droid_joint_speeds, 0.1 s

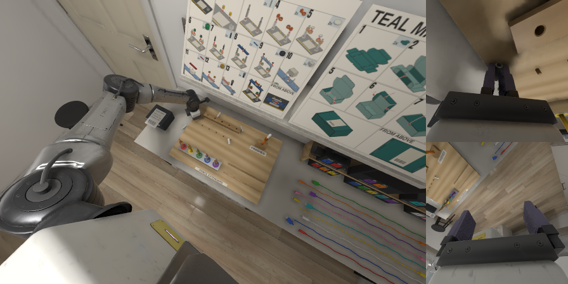R joints 114 73 -72 130 -55 115 -90, 300 -330 596, 0 0 -100, -39 -92 0, 94. L joints 62 48 -104 69 83 -52 -2, 516 410 31, -1 0 -100, -47 -88 0, 12. Torso joints 550. Base. Head 37 69. Camera 205 34 813, 29 22 -93, 60 -80 0

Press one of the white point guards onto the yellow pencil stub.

[0.00, 0.00, 0.00, 0.00, 0.00, 0.00, 0.00, 0.00, 0.05, 0.05, 0.01, 0.09, -0.02, -0.05, 0.04, 1.00, 0.001, 0.000, 0.000, 0.00, 0.00, 0.00]
